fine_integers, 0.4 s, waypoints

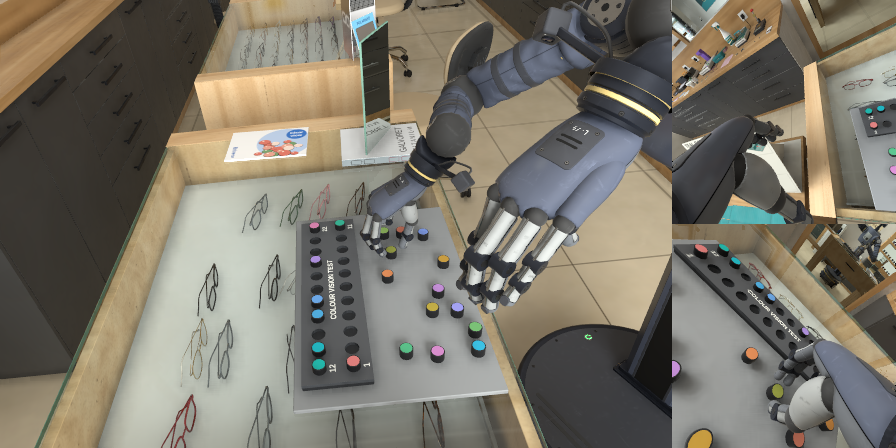R 515 -253 835, 2 0 -100, 97 -23 2, 26, tips 15 26 124, 24 67 126, 7 67 125, -10 40 65, -22 39 59. L 600 112 1116, 0 0 -100, -100 0 0, 96, tips 15 12 123, 21 -106 124, 4 -106 125, -13 -107 122, -28 -104 102. Base. Camera 886 356 1435, -32 -73 -61, -88 46 -9
51543,-25291,83461,24539,19423,180,2622,1522,2609,12423,2410,6716,12562,676,6746,12518,-987,3978,6547,-2160,3894,5927,60035,11233,111567,22218,-22195,-11,9600,1509,1199,12309,2107,-10566,12423,400,-10620,12530,-1252,-10689,12154,-2812,-10439,10221,0,0,0

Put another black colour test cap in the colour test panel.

51478,-25321,82700,24530,19430,190,1157,1532,3313,12423,2357,5867,12512,675,5868,12521,-989,3979,6505,-2150,3943,5903,60034,11223,111568,22219,-22194,-11,9600,1509,1198,12309,2107,-10566,12423,400,-10619,12530,-1252,-10689,12154,-2812,-10439,10221,6,0,0
